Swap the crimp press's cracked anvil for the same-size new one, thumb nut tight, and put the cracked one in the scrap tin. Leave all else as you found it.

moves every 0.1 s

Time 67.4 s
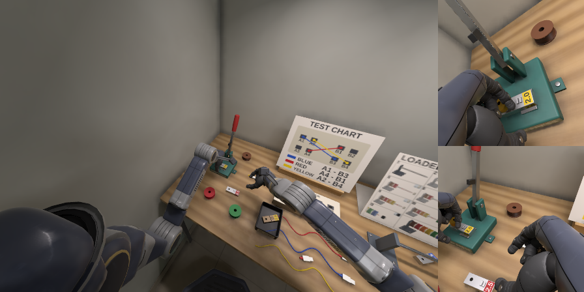C543 R534634340444580522538500593023t515520624i515574626m506543574r490541566l478539559e605612248 L500650373500600500468500405018t515477624i516432625m506457573r490459565l478460558e456631286

L484500507
L486501512i498498500
L491501515i498493501
L495501515i497488503
L501501514i497483504
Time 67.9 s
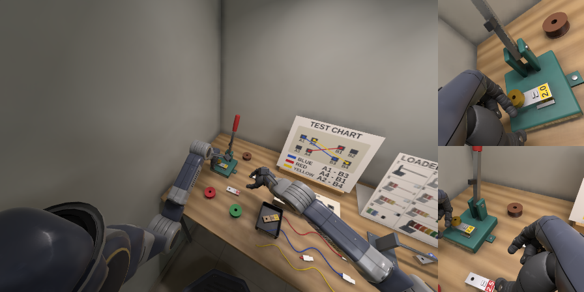C543 R534634341444580522538500593023t515520624i515574626m506543574r490541566l478539559e605612249 L495650378500600500469500405011t515477624i517445621m506457573r490459565l478460558e456629290

L507501511i497479504
L514501505i497478503
L517500499i498486501
L513499493
L509498489i501504500
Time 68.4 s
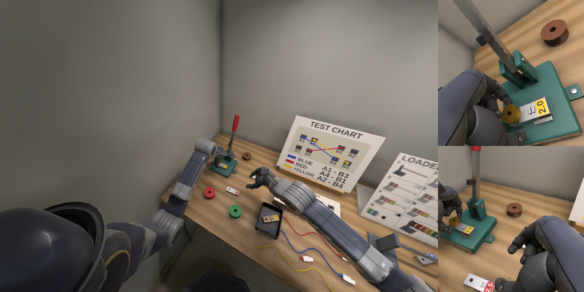C543 R534634340444580522538500593023t515520624i515574626m506543574r490541566l478539559e605612248 L500650379500600500469500405024t515477624i513420626m506457573r490459565l478460558e457628291

L505499487i502508500r500500501l501501501
L501500487i502509499
L496500488i501510499
L492500489i500511499
L487500494i500510499
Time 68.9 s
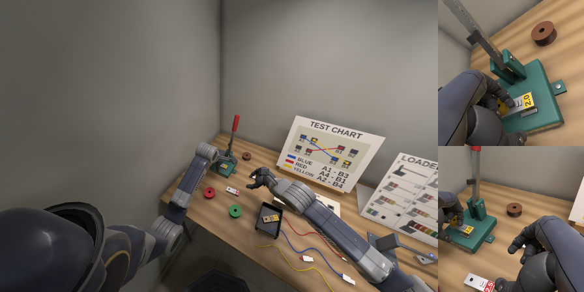C543 R534634340444580522538500593023t515520624i515574626m506543574r490541566l478539559e605612248 L501650373500600500469500405020t515477624i516427626m506457573r490459566l479461559e456630287

L484500500i499507499
L484500507
L486501512i498499500
L490501515i498494501
L495501516i498488502
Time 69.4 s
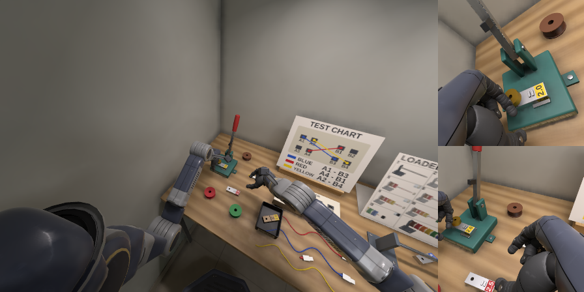C543 R534634341444580522538500593023t515520624i515574626m506543574r490541566l478539559e605612249 L495650377500600500469500405012t515477624i517444622m506457573r490459566l479461559e456630288

L501501514i497484503
L508501512i497479504
L515501509i497479504m500500501
L518500507i498486501
L511498504i500499500
